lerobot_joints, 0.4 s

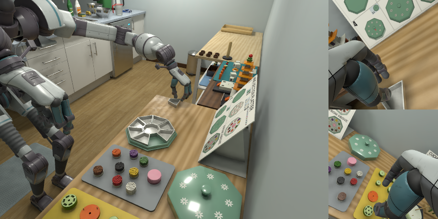R joints 103 68 -58 130 -116 86 -123, 636 -274 284, 0 0 -100, 100 0 0, 28, tips 21 25 153, 22 91 155, 9 54 93. L joints 78 66 -53 101 54 -60 35, 770 420 60, -2 0 -100, -100 1 2, 22, tips 22 -37 153, 33 -79 155, 9 -79 155. Torso joints 402. Base. Camera 1071 -577 647, -31 78 -55, 92 39 5
{"right_j1.pos": 102.6, "right_j2.pos": 68.4, "right_j3.pos": -58.0, "right_j4.pos": 129.8, "right_j5.pos": -116.3, "right_j6.pos": 86.4, "right_j7.pos": -123.2, "right_grip.pos": 23, "right_thumb_x.pos": 21.3, "right_thumb_y.pos": 24.7, "right_thumb_z.pos": 153.0, "right_index_x.pos": 21.8, "right_index_y.pos": 91.1, "right_index_z.pos": 154.5, "right_middle_x.pos": 8.5, "right_middle_y.pos": 54.2, "right_middle_z.pos": 93.1, "left_j1.pos": 77.9, "left_j2.pos": 65.6, "left_j3.pos": -53.2, "left_j4.pos": 101.3, "left_j5.pos": 54.4, "left_j6.pos": -60.2, "left_j7.pos": 34.8, "left_grip.pos": 19, "left_thumb_x.pos": 21.7, "left_thumb_y.pos": -36.7, "left_thumb_z.pos": 152.8, "left_index_x.pos": 33.4, "left_index_y.pos": -79.2, "left_index_z.pos": 154.8, "left_middle_x.pos": 9.2, "left_middle_y.pos": -79.1, "left_middle_z.pos": 154.8, "t1.pos": 401.8, "forward.pos": 0.0, "left.pos": 0.0, "turn_left.pos": 0.0}

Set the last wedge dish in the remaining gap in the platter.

{"right_j1.pos": 102.6, "right_j2.pos": 68.4, "right_j3.pos": -58.0, "right_j4.pos": 129.8, "right_j5.pos": -116.3, "right_j6.pos": 86.4, "right_j7.pos": -123.2, "right_grip.pos": 23, "right_thumb_x.pos": 21.3, "right_thumb_y.pos": 24.4, "right_thumb_z.pos": 153.1, "right_index_x.pos": 21.3, "right_index_y.pos": 91.4, "right_index_z.pos": 154.5, "right_middle_x.pos": 8.5, "right_middle_y.pos": 54.7, "right_middle_z.pos": 93.0, "left_j1.pos": 75.6, "left_j2.pos": 65.0, "left_j3.pos": -53.6, "left_j4.pos": 100.6, "left_j5.pos": 52.2, "left_j6.pos": -58.2, "left_j7.pos": 36.1, "left_grip.pos": 10, "left_thumb_x.pos": 21.7, "left_thumb_y.pos": -40.7, "left_thumb_z.pos": 153.8, "left_index_x.pos": 33.4, "left_index_y.pos": -73.2, "left_index_z.pos": 154.8, "left_middle_x.pos": 9.2, "left_middle_y.pos": -73.1, "left_middle_z.pos": 154.8, "t1.pos": 401.8, "forward.pos": 0.1, "left.pos": 0.0, "turn_left.pos": 0.0}
